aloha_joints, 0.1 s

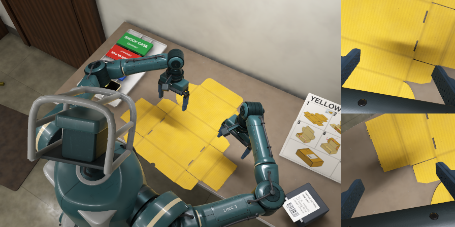R joints 80 32 -83 81 95 -96 53, 489 -150 154, -23 9 -97, 8 99 7, 110. L joints 71 31 -68 80 86 -104 53, 487 155 154, -24 -10 -96, -10 99 -8, 110. Torso joints 383. Base. Camera -96 -437 1366, 37 39 -84, 68 -73 -4
[1.240, 0.540, -1.183, 1.401, 1.507, -1.822, 0.924, 1.00, 1.404, 0.562, -1.444, 1.407, 1.657, -1.669, 0.917, 1.00, 0.383, 0.000, 0.000, 0.000]

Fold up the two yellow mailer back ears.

[1.240, 0.539, -1.183, 1.402, 1.507, -1.822, 0.926, 1.00, 1.404, 0.563, -1.444, 1.408, 1.657, -1.668, 0.917, 1.00, 0.382, 0.023, 0.027, 0.015]
